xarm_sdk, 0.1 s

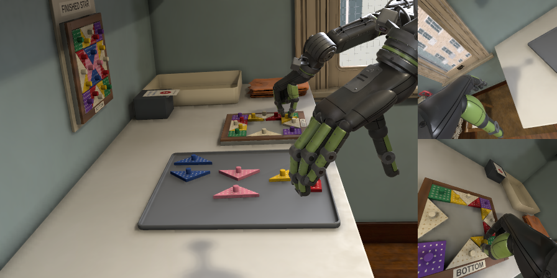R 354 -505 799, 0 0 -100, 68 -73 0, 1, tips 15 35 125, 16 58 125, 7 44 66, -10 42 58, -21 41 53. L 498 316 971, 0 0 -100, -100 0 0, 96, tips 15 12 123, 21 -106 124, 4 -106 125, -13 -107 122, -28 -104 102. Base. Camera 709 846 1223, -8 -94 -33, -99 11 -8
right.set_servo_cartesian([353.6, -505.2, 799.4, -179.9, 0.0, 42.9])
right.set_gripper_position(9)
right.move_thumb(15.1, 34.9, 124.8)
right.move_index(15.8, 57.9, 125.5)
right.move_middle(6.7, 43.9, 65.9)
right.move_ring(-10.2, 42.0, 58.2)
right.move_little(-21.5, 40.6, 53.0)
left.set_servo_cartesian([497.5, 315.5, 971.4, 179.9, 0.0, -90.0])
left.set_gripper_position(850)
left.move_thumb(15.0, 12.0, 123.1)
left.move_index(21.1, -105.6, 124.2)
left.move_middle(4.0, -106.2, 125.3)
left.move_ring(-12.6, -106.9, 121.5)
left.move_little(-28.1, -104.4, 102.2)
base.move(0.0, 0.0, 0.0)

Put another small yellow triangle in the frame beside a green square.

right.set_servo_cartesian([350.8, -505.9, 795.5, -179.9, 0.0, 42.9])
right.set_gripper_position(5)
right.move_thumb(15.9, 41.9, 123.0)
right.move_index(16.9, 50.7, 123.3)
right.move_middle(6.6, 43.7, 66.1)
right.move_ring(-10.6, 41.5, 58.7)
right.move_little(-20.9, 40.6, 53.0)
left.set_servo_cartesian([497.5, 315.8, 971.3, 179.9, -0.1, -90.0])
